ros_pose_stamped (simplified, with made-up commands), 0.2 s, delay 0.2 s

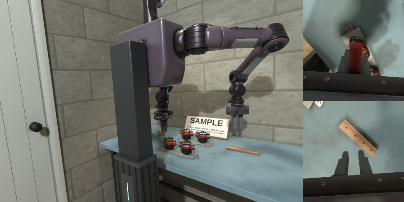R 440 -268 146, 0 0 -100, 74 -67 0, 20. L 235 104 130, -1 0 -100, 84 -54 0, 13. Base. Camera -600 -561 439, 74 67 -11, 66 -75 -7
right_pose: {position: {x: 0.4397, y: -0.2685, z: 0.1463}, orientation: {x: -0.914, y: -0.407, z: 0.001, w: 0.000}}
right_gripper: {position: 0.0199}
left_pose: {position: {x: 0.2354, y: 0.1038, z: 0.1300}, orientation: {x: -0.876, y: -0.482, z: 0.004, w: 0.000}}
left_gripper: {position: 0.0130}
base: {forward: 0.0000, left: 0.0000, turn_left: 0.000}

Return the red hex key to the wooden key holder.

right_pose: {position: {x: 0.4397, y: -0.2695, z: 0.1460}, orientation: {x: -0.914, y: -0.406, z: 0.002, w: 0.000}}
left_pose: {position: {x: 0.2509, y: 0.1181, z: 0.1552}, orientation: {x: -0.801, y: -0.599, z: 0.002, w: 0.000}}
left_gripper: {position: 0.0000}
base: {forward: 0.0000, left: -0.0001, turn_left: 0.000}
